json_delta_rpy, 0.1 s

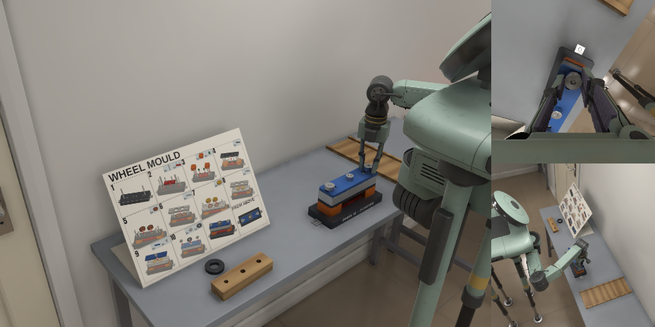R 524 -189 126, 0 0 -100, -91 -41 0, 28. Base. Camera -223 896 865, 67 -54 -50, -62 -78 0

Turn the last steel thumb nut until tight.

{"arm": {"position": {"x": -0.2, "y": -1.1, "z": -0.1}, "rotation": {"roll": -0.3, "pitch": 0.2, "yaw": -13.1}, "grip": 0.19}}
